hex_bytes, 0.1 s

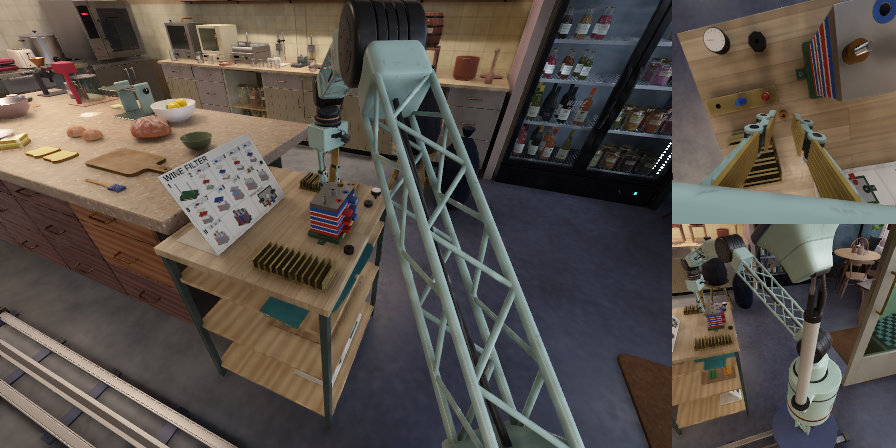R -26 547 976, 1 100 -1, -68 0 -74, 33. Base. Head -16 37. Camera 1465, 0 60 80, 100 0 0

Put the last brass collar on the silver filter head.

8028008107F47FE801D03800800800800800
